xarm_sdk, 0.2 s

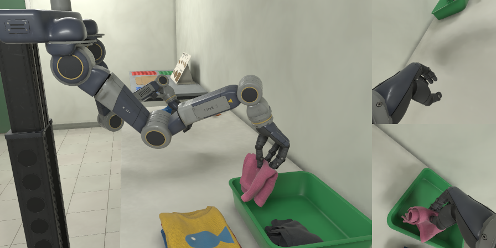R 607 -324 975, -21 1 -98, 98 -2 -21, 6, tips 7 27 124, 21 46 124, 5 50 127, -13 49 123, -28 49 109. L 456 289 891, 0 0 -100, -78 63 0, 32, tips 15 -23 125, 21 -70 125, 4 -70 125, -13 -70 121, -27 -73 109. Base. Camera 224 -1121 1377, 17 94 -31, 98 -18 -1
right.set_servo_cartesian([607.1, -324.0, 974.6, -167.6, -0.2, 88.8])
right.set_gripper_position(51)
right.move_thumb(7.3, 26.9, 123.8)
right.move_index(21.1, 45.7, 124.1)
right.move_middle(5.3, 49.6, 126.6)
right.move_ring(-12.9, 48.9, 122.6)
right.move_little(-27.9, 49.1, 109.3)
left.set_servo_cartesian([455.6, 288.6, 891.1, 179.9, -0.1, -129.0])
left.set_gripper_position(279)
left.move_thumb(14.9, -23.4, 124.6)
left.move_index(21.2, -69.8, 125.3)
left.move_middle(4.1, -70.0, 125.1)
left.move_ring(-12.9, -70.3, 121.3)
left.move_little(-27.4, -72.7, 109.0)
base.move(0.0, 0.0, 0.0)

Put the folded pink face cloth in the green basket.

right.set_servo_cartesian([616.9, -325.1, 947.0, -165.7, 0.1, 88.2])
right.set_gripper_position(0)
right.move_thumb(17.3, 56.5, 114.6)
right.move_index(19.3, 33.8, 117.9)
right.move_middle(5.1, 39.9, 121.8)
right.move_ring(-12.5, 46.9, 121.7)
left.set_servo_cartesian([455.1, 288.7, 891.2, 179.9, -0.2, -129.0])
left.set_gripper_position(280)
left.move_thumb(15.0, -23.2, 124.4)
left.move_index(21.3, -70.3, 125.3)
left.move_middle(4.1, -69.8, 125.1)
left.move_ring(-12.9, -69.9, 121.6)
left.move_little(-27.3, -72.7, 108.9)
